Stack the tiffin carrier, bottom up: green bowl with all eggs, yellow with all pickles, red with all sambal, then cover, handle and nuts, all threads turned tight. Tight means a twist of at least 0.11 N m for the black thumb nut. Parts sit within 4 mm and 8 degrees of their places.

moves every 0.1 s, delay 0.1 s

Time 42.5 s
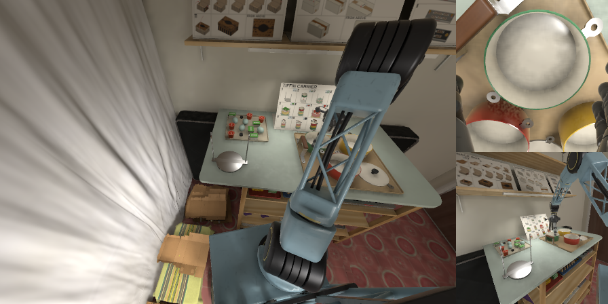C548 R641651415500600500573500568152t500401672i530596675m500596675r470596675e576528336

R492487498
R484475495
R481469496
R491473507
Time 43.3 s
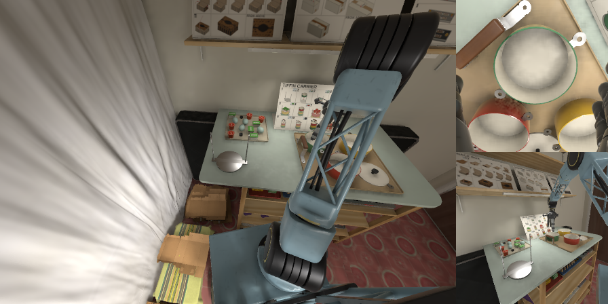C548 R637643419500600500573500568152t500401672i530596675m500596675r470596675e573526334

R501521502
R500509500
hold
hold
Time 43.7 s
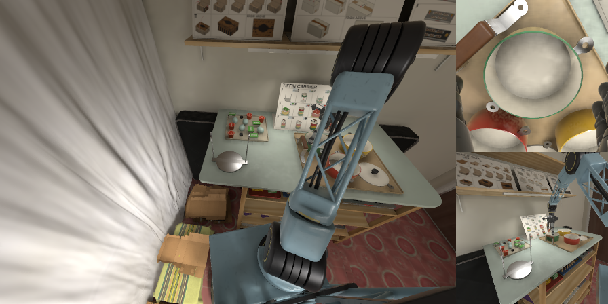C548 R637651420500600500573500568152t500401672i530596675m500596675r470596675e575529338

hold
R501506499
R501512499500500499500
R501517499
R501519500
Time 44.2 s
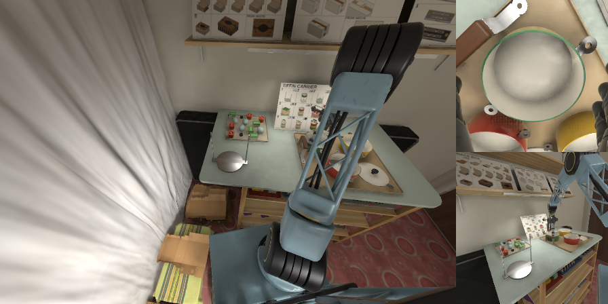C548 R638654420500600499573501568152t500398671i530596675m500596675r470596675e576530340

R501523499t500504502
R500524499t500507504
R497520499t500511506
R497517499t500514508
